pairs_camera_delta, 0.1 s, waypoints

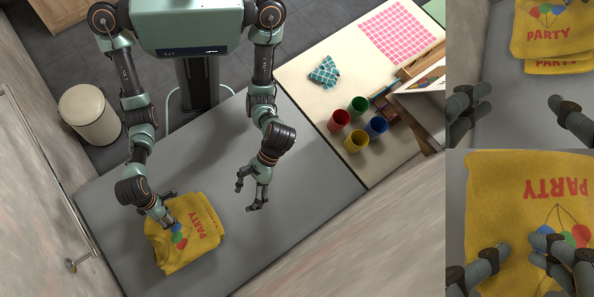R -173 219 1072, 28 47 84, 45 71 -54, 18, tips 0 -18 146, 12 17 146, -12 17 147. L 69 151 1018, -36 79 50, -49 -61 62, 60, tips 0 39 145, 12 -38 147, -12 -38 147. Base. Camera 1197, 1 -33 -94

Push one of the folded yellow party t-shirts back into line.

R: position x=-2 y=-1 z=-9 rotation rx=+1.6 ry=-0.8 rz=-0.2 grip=+10 thumb thumb_x=+0 thumb_y=-6 thumb_z=+0 index index_x=+0 index_y=+6 index_z=+0 middle middle_x=+0 middle_y=+6 middle_z=+0 | L: position x=+1 y=-3 z=+1 rotation rx=+0.1 ry=+0.0 rz=+0.0 grip=+1 thumb thumb_x=+0 thumb_y=+1 thumb_z=+0 index index_x=+0 index_y=+0 index_z=+0 middle middle_x=+0 middle_y=+0 middle_z=+0 | base forward=+0 left=+0 turn_left=+0.1
